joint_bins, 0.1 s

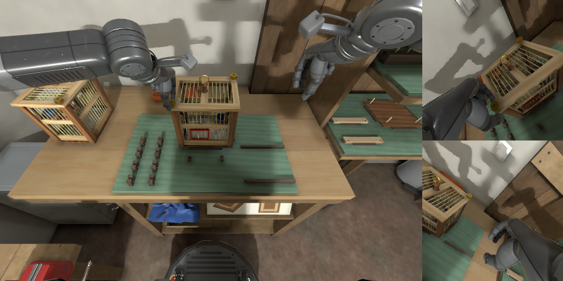R joints 123 58 -102 118 -101 77 -119, 459 -230 1128, 0 0 -100, 100 0 0, 30, tips 15 24 125, 24 69 125, 6 69 125, -10 40 66, -21 39 60. L joints 107 41 -98 112 67 -74 71, 497 119 1057, 0 0 -100, -100 9 0, 19, tips 15 -23 124, 15 -71 126, 6 -44 74, -10 -41 64, -21 -40 59. Torso joints 310. Base. Head 0 50. Camera 83 -1 1395, 62 0 -79, 0 -100 0

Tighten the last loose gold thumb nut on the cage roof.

128 128 128 128 128 128 128 80 128 128 128 128 128 128 128 128 128 128 128 128 128 128 128 131 128 131 126 133 125 125 51 128 128 128 128 128 128 128 128 128 128 128 130 128 129 129 128 128 128 128 128 128
